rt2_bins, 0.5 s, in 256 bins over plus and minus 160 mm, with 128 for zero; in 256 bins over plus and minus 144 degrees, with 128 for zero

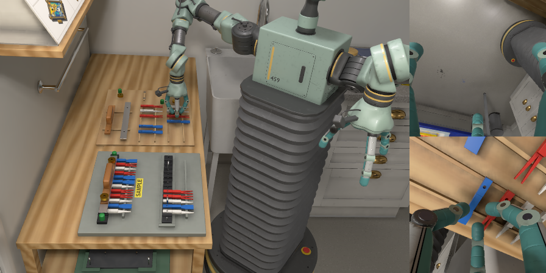R 133 -457 868, -2 3 -100, -76 -65 -1, 25, tips 0 -21 147, 18 10 147, -17 10 147. L 511 366 1260, 0 0 -100, 0 -100 0, 142, tips 0 82 147, 71 -41 147, -71 -41 147. Base. Camera 1352 494 1818, -69 -45 -57, -59 81 7

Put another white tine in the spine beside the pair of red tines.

0 94 101 117 127 128 128 211 128 128 128 128 128 128 128 128 128 128 128 128 128 128 128 0 128 128 128 128 128 128 128 128 128 128 128 128
